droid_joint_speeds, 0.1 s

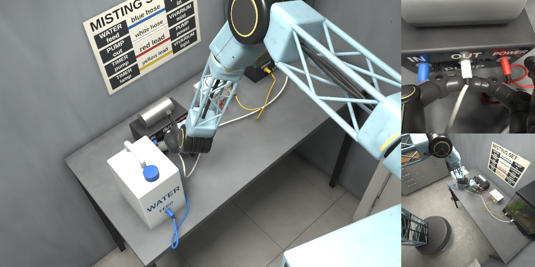R joints -7 80 17 90 22 -37 58, 843 257 38, 69 10 -72, 18 -98 4, 4, tips 0 -16 158, 30 95 176, 0 11 160, -30 94 177. Torso joints 781. Camera -18 392 1106, 61 -17 -78, -36 -93 -8

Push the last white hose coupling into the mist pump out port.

[-0.02, 0.02, 0.00, -0.04, 0.02, 0.02, -0.01, 1.00, 0.000, -0.052, 0.028, 0.000, 0.071, -0.036, 0.000, 0.070, 0.049, 0.000, 0.076, -0.040, 0.000]
